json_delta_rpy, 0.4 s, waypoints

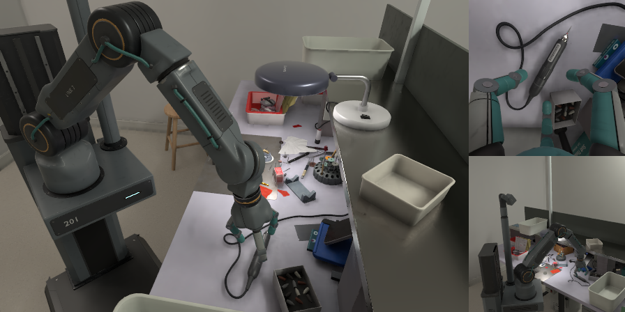R 544 287 71, 8 18 -98, 85 50 16, 72, tips 0 -44 146, 38 22 147, -38 22 147. Camera 903 -74 664, -65 52 -56, 62 78 0

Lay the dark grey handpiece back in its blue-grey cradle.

{"arm": {"position": {"x": 1.4, "y": 1.3, "z": -11.7}, "rotation": {"roll": -1.2, "pitch": -1.3, "yaw": 0.2}, "grip": 0.51, "index": {"index_x": 0.3, "index_y": 0.2, "index_z": 0.0}, "middle": {"middle_x": -0.2, "middle_y": 0.2, "middle_z": 0.0}}}
